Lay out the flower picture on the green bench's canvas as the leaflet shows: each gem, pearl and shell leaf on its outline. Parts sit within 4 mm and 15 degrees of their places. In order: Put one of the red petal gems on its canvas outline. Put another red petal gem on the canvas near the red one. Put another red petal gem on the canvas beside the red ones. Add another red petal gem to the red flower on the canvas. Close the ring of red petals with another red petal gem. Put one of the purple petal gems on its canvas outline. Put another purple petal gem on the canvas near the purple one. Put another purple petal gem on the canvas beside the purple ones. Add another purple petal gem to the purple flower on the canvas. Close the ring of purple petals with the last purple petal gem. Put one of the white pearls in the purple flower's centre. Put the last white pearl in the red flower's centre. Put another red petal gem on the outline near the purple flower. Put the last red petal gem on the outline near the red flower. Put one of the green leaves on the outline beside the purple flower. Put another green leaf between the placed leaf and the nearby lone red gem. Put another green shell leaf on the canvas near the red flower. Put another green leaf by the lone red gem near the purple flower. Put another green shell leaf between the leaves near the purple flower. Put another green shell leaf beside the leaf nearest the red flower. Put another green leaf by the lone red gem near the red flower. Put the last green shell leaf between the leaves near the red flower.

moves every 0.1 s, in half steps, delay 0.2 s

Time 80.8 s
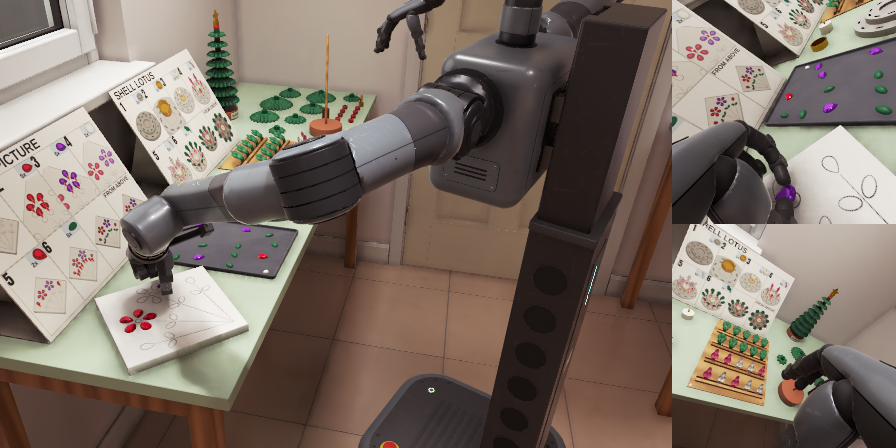C530 R541591616499600500417500556096t517487622i529606623m506607625r482607621e650544593 L420669472506600504553500415004t517469607i525442609m506455565r487458558e493577404

L498508499
L500506500
Lt500496499i500505498
hold
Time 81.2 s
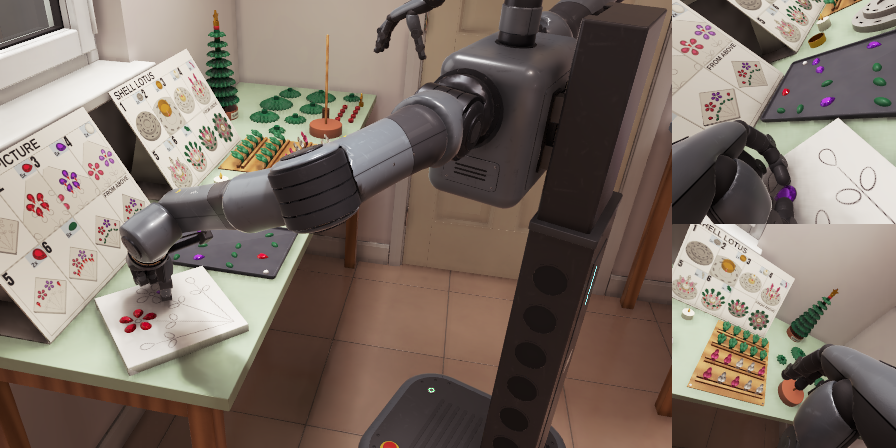C530 R541591616499600500417500556096t517487622i529606623m506607625r482607621e650544593 L420672471506600504553500415004t517469607i525442609m506455565r487458558e492580404

hold
Lt500498499i500502499
Lt501500500i500499500
Lt500501500
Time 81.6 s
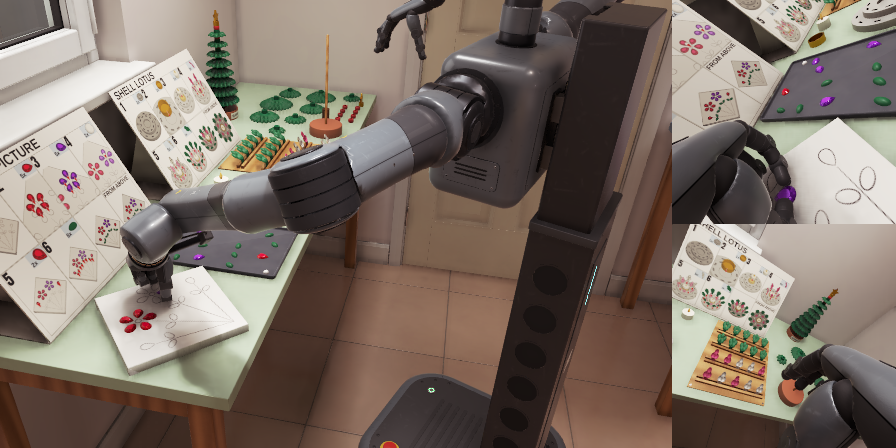C530 R541591616499600500417500556096t517487622i529606623m506607625r482607621e650544593 L420672471506600503553500415004t517470608i525442609m506455565r487458558e492581404

Lt500502500i500498500
Lt500503500i500497500
Lt500504500i500496500
hold
Li500498500m500500501
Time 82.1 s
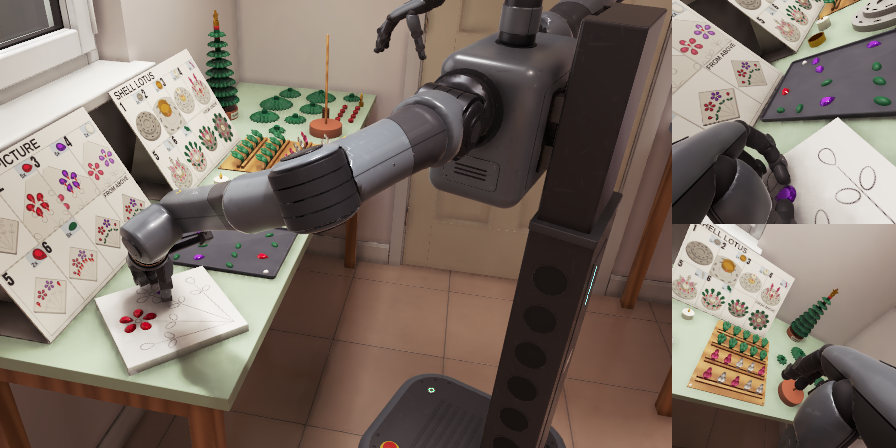C530 R541591616499600500417500556096t517487622i529606623m506607625r482607621e650544593 L420672471506600503553500415007t517471608i525440609m506455565r487458558e492581404

L500498500t500499500i500498500m500500502r500500501
L500494500t500499500
L500488500t500498500m500501504r500501504
L500480500m500501505r500501505
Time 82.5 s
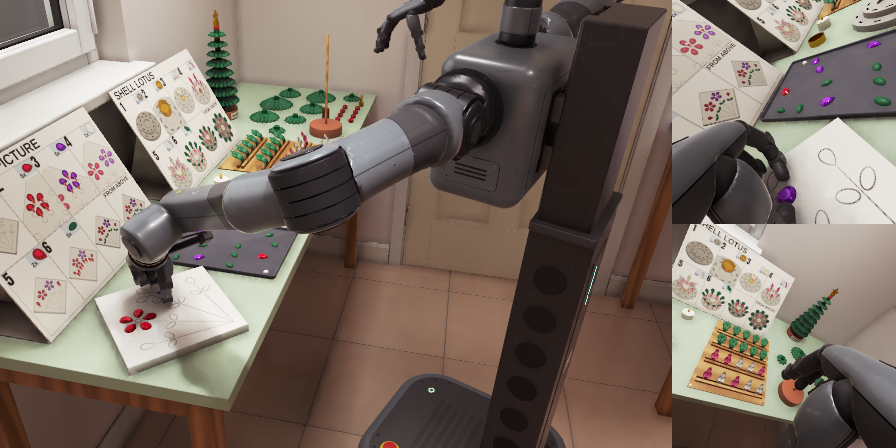C530 R541591616499600500417500556096t517487622i529606623m506607625r482607621e650544593 L420671471506600504553500415011t517473608i525436609m506455566r487458559e492581404

L501472510500492500500m500500505r500501505
L503464528500478500500m500500505r500501504
L505468548500468500500
L506482564500464500500r500500502
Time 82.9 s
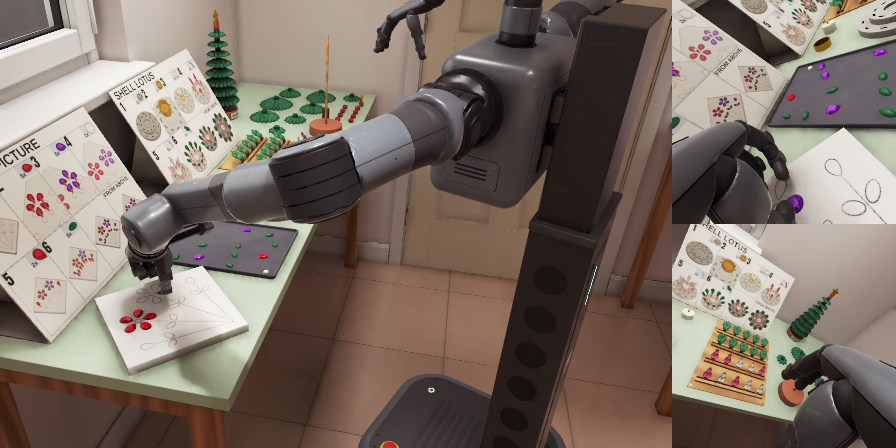C530 R541591616499600500417500556096t517487622i529606623m506607625r482607621e650544593 L420667473506600504557500418009t517472608i526436609m506456571r487459564e493577404

L508496569500464500500m500500501
L502500549502476501500m500500501
L499498521502490501500
L499498502
